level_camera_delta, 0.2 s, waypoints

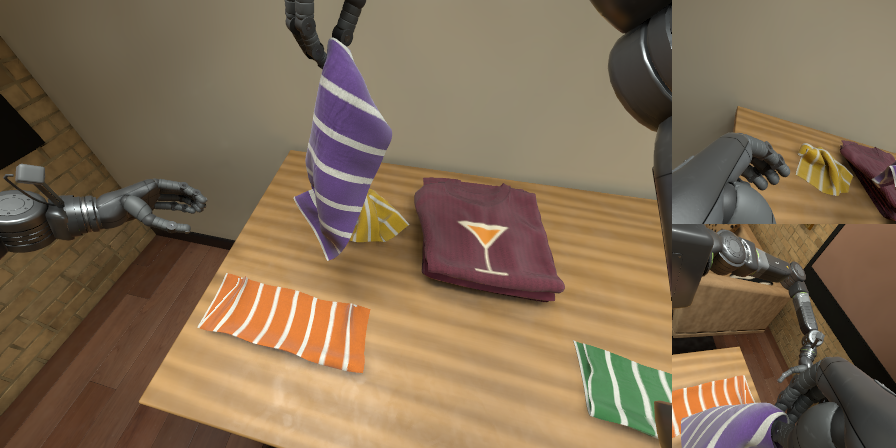R -7 106 344, -1 100 0, -91 -1 -42, 0, tips 16 42 124, 21 58 124, 4 53 126, -12 51 122, -28 53 109. L -274 373 352, 88 46 -9, -10 0 -100, 53, tips 15 -13 124, 21 -81 125, 4 -81 125, -12 -81 122, -28 -83 109. Base. Head 0 46. Camera 1373, -1 76 66, 100 1 0

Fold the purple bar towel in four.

R500500500t503526487i499489496m501489495r500501500l500500500 L500500500500500500501t500500500i500500500m500500500r500499500l500500500 B500500500
